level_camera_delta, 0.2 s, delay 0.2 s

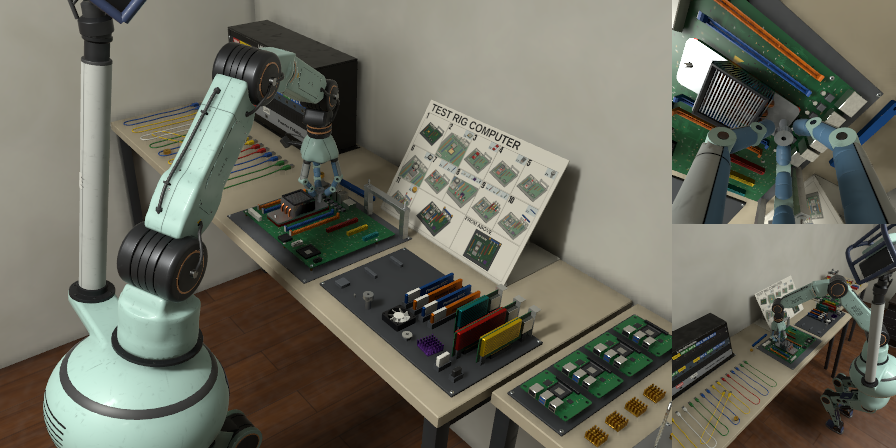R -37 831 1525, 0 100 0, 76 0 65, 25, tips 0 -21 147, 18 10 147, -18 10 147. Base. Camera 891, 0 52 85, 100 0 0

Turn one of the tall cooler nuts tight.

R500500500500403500501t500500500i500500500m501499500 B500500500
